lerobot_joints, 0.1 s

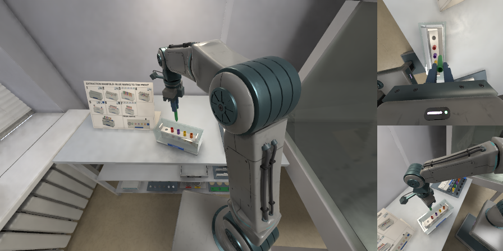R joints -43 18 -6 87 2 75 135, 454 310 252, 0 -1 -100, 99 -15 0, 15. Torso joints 480. Base. Camera 1 164 640, 67 12 -74, 17 -98 0
{"j1.pos": -43.3, "j2.pos": 18.3, "j3.pos": -6.5, "j4.pos": 86.8, "j5.pos": 1.7, "j6.pos": 75.3, "j7.pos": 135.1, "grip.pos": 13, "t1.pos": 480.0, "forward.pos": 0.0, "left.pos": 0.0, "turn_left.pos": 0.0}

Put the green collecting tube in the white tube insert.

{"j1.pos": -46.8, "j2.pos": 22.4, "j3.pos": -5.4, "j4.pos": 84.0, "j5.pos": 2.2, "j6.pos": 73.7, "j7.pos": 141.7, "grip.pos": 0, "t1.pos": 480.0, "forward.pos": 0.0, "left.pos": 0.0, "turn_left.pos": 0.0}
